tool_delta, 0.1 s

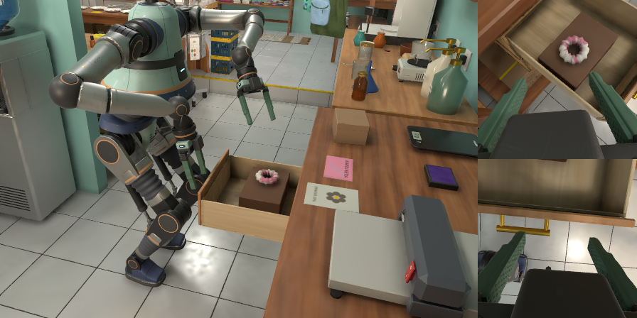R -101 638 1018, 25 97 -6, -26 1 -97, 80. L 94 516 1202, 32 76 -56, -87 0 -49, 80. Camera 746, 2 49 87, 100 -4 0

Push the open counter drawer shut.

R520500513500502500500 L500500501500500500500
